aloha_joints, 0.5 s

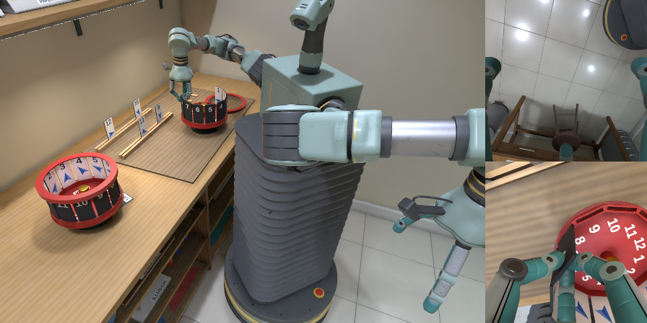R joints 133 98 -115 126 -136 135 -18, 283 -476 167, 3 -1 -100, -100 3 -3, 0, tips 0 -10 146, 5 5 145, -6 4 146. L joints 116 22 59 103 -72 -129 2, 164 587 339, 0 0 -100, 0 -100 0, 142, tips 0 82 147, 71 -41 147, -71 -41 147. Torso joints 320. Base. Camera 587 713 759, -36 -71 -61, -90 43 3
[2.017, 0.386, 1.037, 1.791, -1.251, -2.256, 0.035, 1.00, 0.000, 0.082, 0.147, 0.071, -0.041, 0.147, -0.071, -0.041, 0.147, 2.325, 1.713, -2.014, 2.207, -2.365, 2.350, -0.321, 0.00, 0.000, -0.010, 0.146, 0.005, 0.005, 0.145, -0.006, 0.004, 0.146, 0.320, 0.000, 0.000, 0.000]

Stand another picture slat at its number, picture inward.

[2.017, 0.386, 1.037, 1.791, -1.251, -2.256, 0.034, 1.00, 0.000, 0.082, 0.147, 0.071, -0.041, 0.147, -0.071, -0.041, 0.147, 2.310, 1.694, -2.019, 2.232, -2.319, 2.310, -0.384, 0.05, 0.000, 0.006, 0.137, -0.012, -0.008, 0.132, 0.012, -0.007, 0.132, 0.320, 0.000, 0.000, 0.000]
